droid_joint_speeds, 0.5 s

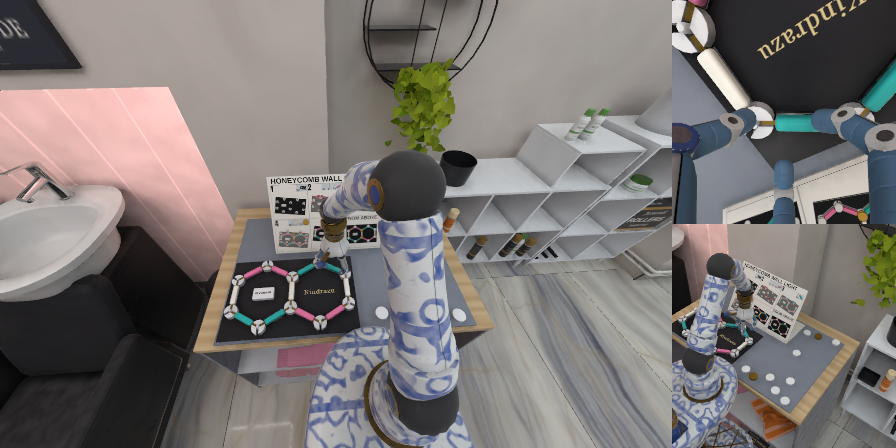R joints -10 28 8 115 -6 41 -7, 445 116 81, -4 -2 -100, 87 50 -5, 52, tips 0 -34 147, 29 17 146, -29 17 147. Torso joints 504. Base. Head -4 47. Camera 19 146 748, 68 -5 -73, -7 -100 0

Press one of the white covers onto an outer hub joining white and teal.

[0.58, -0.21, -0.06, 0.37, 0.03, -0.22, -0.65, 0.64, 0.000, 0.000, 0.000, 0.000, 0.000, 0.000, 0.000, 0.000, 0.000, 0.000, 0.000, 0.000, 0.000, 0.00, 0.00]
